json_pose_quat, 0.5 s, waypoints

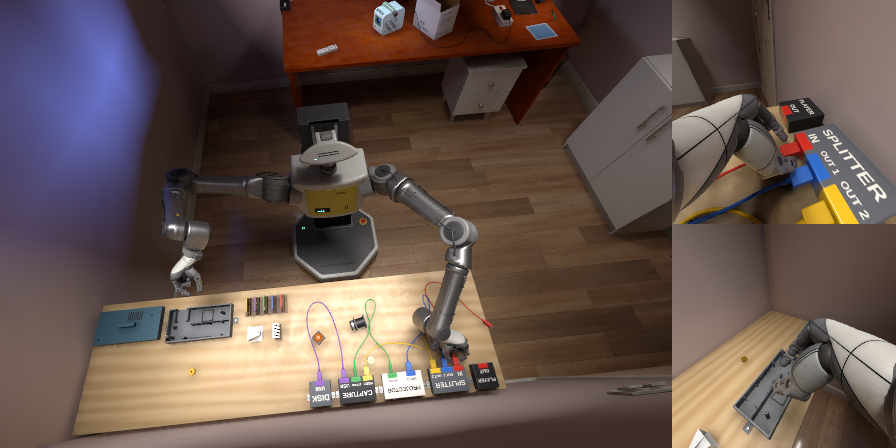R 472 -540 243, 55 15 -82, 25 -97 0, 12, tips 15 31 134, 16 71 136, 7 47 80, -11 44 71. L 789 403 37, 57 6 -82, -2 -100 -8, 17, tips 15 -28 134, 17 -74 136, 7 -48 74, -11 -44 67. Base. Camera 816 -18 1335, -45 2 -89, 11 99 -3
{"right": {"position": [0.472, -0.540, 0.243], "rotation": [0.040, -0.947, -0.122, -0.295], "gripper": 0.012, "thumb": [0.015, 0.031, 0.134], "index": [0.016, 0.071, 0.136], "middle": [0.007, 0.047, 0.080], "ring": [-0.011, 0.044, 0.071]}, "left": {"position": [0.789, 0.403, 0.037], "rotation": [0.035, -0.953, 0.019, -0.299], "gripper": 0.017, "thumb": [0.015, -0.028, 0.134], "index": [0.017, -0.074, 0.136], "middle": [0.007, -0.048, 0.074], "ring": [-0.011, -0.044, 0.067]}, "base": [0.000, 0.000, 0.000]}

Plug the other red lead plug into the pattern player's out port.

{"right": {"position": [0.472, -0.541, 0.244]}, "left": {"position": [0.760, 0.403, 0.109], "rotation": [0.036, -0.953, 0.019, -0.299], "gripper": 0.016, "thumb": [0.015, -0.029, 0.134], "index": [0.017, -0.073, 0.136], "middle": [0.007, -0.048, 0.078], "ring": [-0.011, -0.043, 0.070]}}
